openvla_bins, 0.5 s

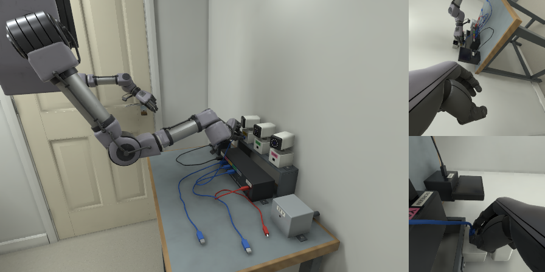R 162 4 979, 77 33 55, -26 -62 74, 1, tips 15 38 124, 22 61 127, 5 48 124, -12 43 56, -28 40 51. L -327 -167 1398, 50 65 57, -64 -16 75, 29, tips 15 -25 124, 22 -69 125, 5 -69 125, -11 -40 66, -27 -38 59. Base. Camera 514, 0 -93 -37

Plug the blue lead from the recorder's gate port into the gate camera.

125 129 127 128 128 128 0 122 100 143 130 155 142 128 129 128 128 128 128 128 128 128 128 128 128 128 128 128 78 128 128 128 128 128 128 128 128 128 128 128 128 128 128 128 128 128 128
